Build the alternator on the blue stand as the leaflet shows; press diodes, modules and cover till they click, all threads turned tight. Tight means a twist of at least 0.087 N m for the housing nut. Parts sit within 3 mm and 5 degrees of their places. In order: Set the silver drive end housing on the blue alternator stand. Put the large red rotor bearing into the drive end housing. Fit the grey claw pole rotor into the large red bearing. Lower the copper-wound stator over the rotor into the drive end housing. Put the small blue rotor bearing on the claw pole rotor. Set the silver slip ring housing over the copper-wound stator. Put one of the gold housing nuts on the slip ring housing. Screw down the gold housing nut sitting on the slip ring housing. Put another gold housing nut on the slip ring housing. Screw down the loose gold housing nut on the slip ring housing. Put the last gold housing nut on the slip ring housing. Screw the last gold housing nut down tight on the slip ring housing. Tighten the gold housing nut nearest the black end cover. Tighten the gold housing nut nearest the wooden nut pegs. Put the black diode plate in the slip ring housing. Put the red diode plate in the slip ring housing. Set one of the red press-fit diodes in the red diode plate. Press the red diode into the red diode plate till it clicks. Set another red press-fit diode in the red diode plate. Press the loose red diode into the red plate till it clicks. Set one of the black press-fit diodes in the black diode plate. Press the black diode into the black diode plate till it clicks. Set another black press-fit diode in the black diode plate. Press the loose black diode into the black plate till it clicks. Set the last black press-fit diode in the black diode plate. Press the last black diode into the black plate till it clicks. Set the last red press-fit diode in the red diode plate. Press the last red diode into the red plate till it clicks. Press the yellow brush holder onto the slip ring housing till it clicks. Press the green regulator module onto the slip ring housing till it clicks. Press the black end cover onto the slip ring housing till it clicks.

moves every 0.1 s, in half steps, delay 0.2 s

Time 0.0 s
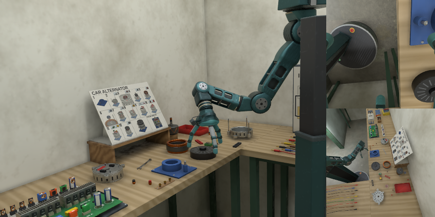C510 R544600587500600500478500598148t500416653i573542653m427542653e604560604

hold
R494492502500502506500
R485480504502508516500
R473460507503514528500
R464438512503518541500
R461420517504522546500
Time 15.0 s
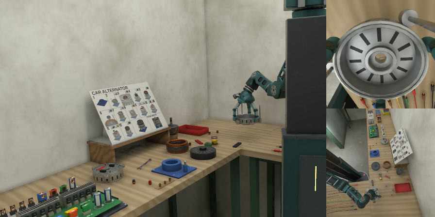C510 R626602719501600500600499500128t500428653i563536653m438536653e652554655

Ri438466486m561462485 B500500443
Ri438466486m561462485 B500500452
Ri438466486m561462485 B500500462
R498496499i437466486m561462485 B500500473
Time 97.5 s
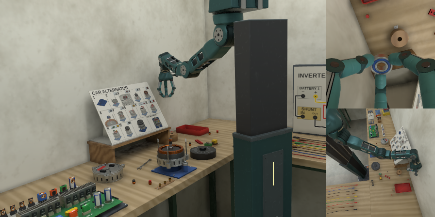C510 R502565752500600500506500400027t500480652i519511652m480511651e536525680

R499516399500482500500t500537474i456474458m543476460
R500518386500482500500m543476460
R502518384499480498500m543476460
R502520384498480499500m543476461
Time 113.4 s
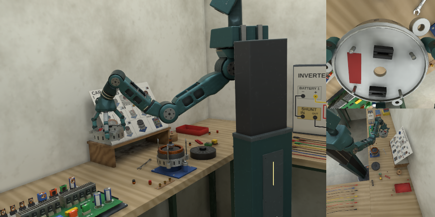C510 R436580597500600500591500459128t500428653i562536653m437536653e502564600

Ri437466483m564465484
Ri437466483m564465484
Ri437466483m564465484 B495500494
Ri437466483m564465484 B486500484
Ri437466483m564465484 B475501472
R505492496i437466483m564465484 B466501461
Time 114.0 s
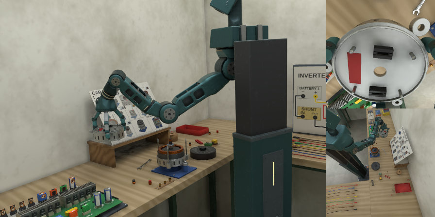C510 R436581597501600500591499458128t500428653i562536653m437536653e504564599

Ri437466483m564465484 B457502452
Ri436466483m565465484 B450503443
Ri436466483m565465484 B443503436
R502496499i436467483m565466484 B438504432
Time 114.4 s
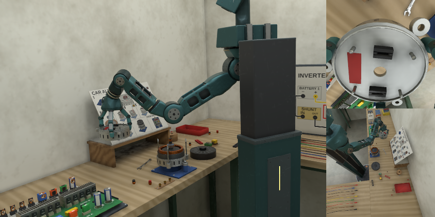C510 R445580602501600500585500447128t500428653i562536653m437536653e512564595

Ri436467483m565466484 B435504427
Ri436467483m565466484 B433505424
Ri436467483m565466484 B432505424
Ri436467483m565466484 B433505425
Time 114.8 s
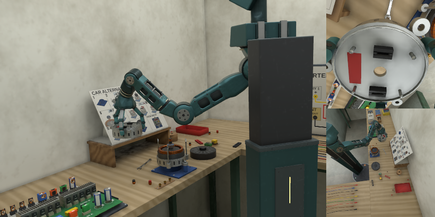C510 R460580606501600500571500430128t500428653i562536653m437536653e524564585

Ri436467483m565466484 B435505429
Ri436467483m565466484 B439504433
Ri436467483m565466484 B445504440
Ri436467483m565466484 B452503447
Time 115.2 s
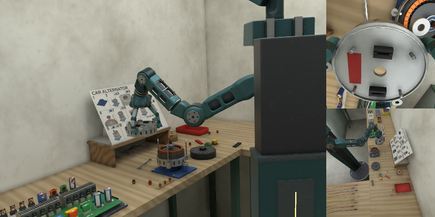C510 R476580608500600500553500415128t500428653i562536653m437536653e534564572

Ri436467483m565466484 B460502456
Ri436467483m565466484 B468502466
R499496502i436467483m565466484 B478501476
Ri436468483m565466484 B488501488
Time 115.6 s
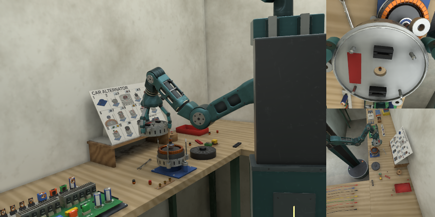C510 R487580606501600500540500408128t500428653i562536653m437536653e539564563

R500496500i436468483m565466484
Ri436468483m565466484
Ri436468483m565466484
Ri436468483m565466484
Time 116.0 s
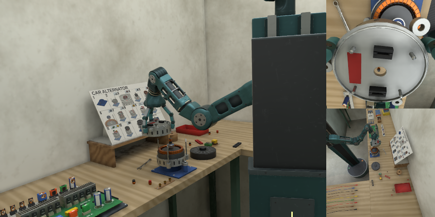C510 R489580605501600500537500407128t500428653i562536653m437536653e539564561

Ri436468483m565466484
Ri436468483m565467484
Ri436468483m565467484
Ri436468483m566467484
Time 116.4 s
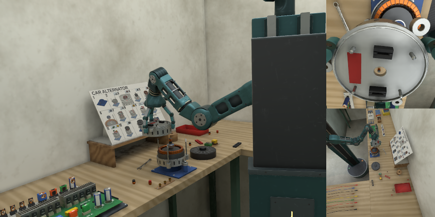C510 R489580605501600500537500407128t500428653i562536653m437536653e539564562

Ri436468483m566467484
Rt500548496i436468483m566467484
R512496499500498500500i435468483m566467484 B500500500
R532498502500496500500i435468483m566467484
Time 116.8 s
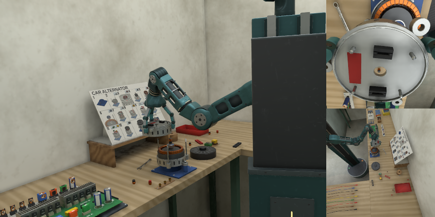C510 R489580606501600500536500407128t500428653i562536653m437536653e539564562

R552508507501494502500i435468483m566467484
R565530509501490502500i435468483m566467484
R560544507500490500500i435468483m566467484
R536544503i435468483m566467484
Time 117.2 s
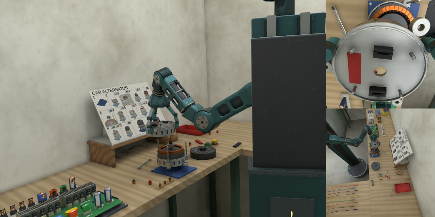C510 R497582607500600500540500408128t500428653i562536653m437536653e546571562

R513530501i435468483m566467484
Ri435468483m566467484
Ri435468483m566467484
Rt500547496i435468483m566467484
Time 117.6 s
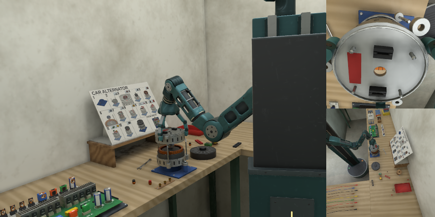C510 R504591607500600500543500410128t500428653i562536653m437536653e551577561

Ri435468483m566467484
Ri435468483m566467484
R499498498i435468483m566467484
R499506498i435469483m566467484
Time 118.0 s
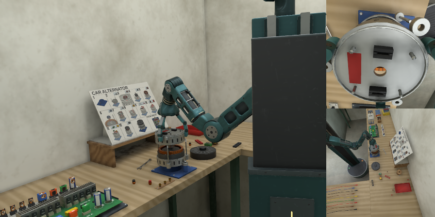C510 R504591607500600500543500410128t500428653i562536653m437536653e551577561

R501516498500498500500i435469483m566467484
R502518499i435469483m567467484
R502514499i435469483m567467484
R502510499i435469483m567467483
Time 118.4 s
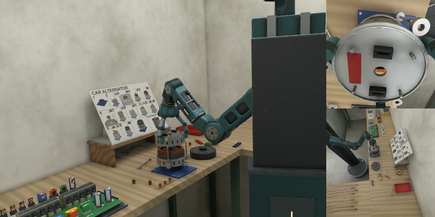C510 R503594607500600500544500410128t500428653i562536653m437536653e552579560

R502512499i435469483m567467483
R502514499i435469483m567467483
R502516499i435469483m567467484
R502510499i435469483m567467484
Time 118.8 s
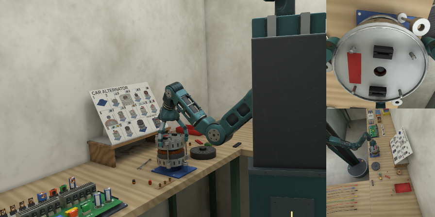C510 R503598607500600500544500410128t500428653i562536653m437536653e553581559

R501502498i435469483m567467484
Ri435469482m567467483
Ri435469482m567467483
Ri435469482m567467483
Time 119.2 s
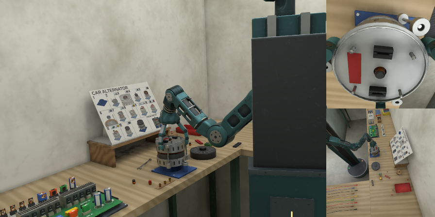C510 R504601607500600500544500410128t500428653i562536653m437536653e554581559

Ri435469482m567467483
Ri435469482m567467483
R499494498i435469482m567467483
Rt500546496i435469482m567467483
Ri435469482m567467483
Ri434469482m567467483
Ri434469483m567467483
R499498498i434469483m567467483
R499506498i434469483m567467483
R499514498i434469483m567467483
R499516498i434469483m568467483
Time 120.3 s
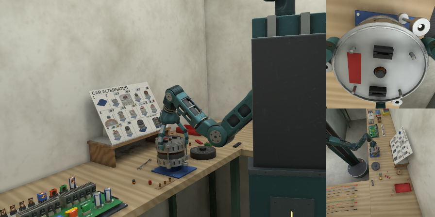C510 R504601607500600500544500410128t500428653i562536653m437536653e554582559

R499512498i434469483m568467483
Ri434469483m568467483
Ri434469482m567467483
Ri434469482m567467483
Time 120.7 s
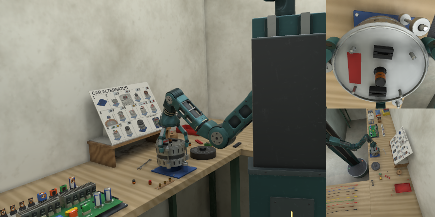C510 R504604607500600500544500410128t500428653i562536653m437536653e555583558

Ri434469483m567467483
R499500498t500526501i461481498m540481499
R499498498t500502501i496498501m504498501
Rt500499500i501500500m499500500
Rt500499500i501501500m499501500
Rt500499500i501501500m499501500
Rt500498500i501501500m498501500
Rt500492500i506503501m493504501
